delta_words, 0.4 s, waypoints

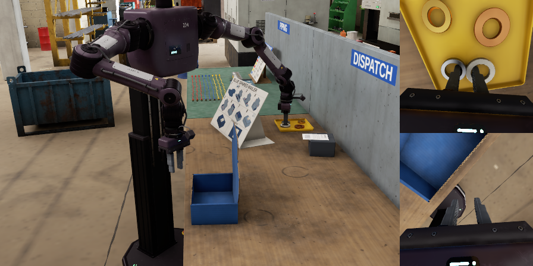R -107 608 1346, 0 100 0, -66 0 -75, 30. L 455 742 2201, 0 100 0, -26 0 -97, 22. Base. Camera 759, -1 34 94, 100 4 0

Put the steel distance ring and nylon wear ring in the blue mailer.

R right 0 tipaway 0 L right 1 up 49 near 2 close 22 B500500500
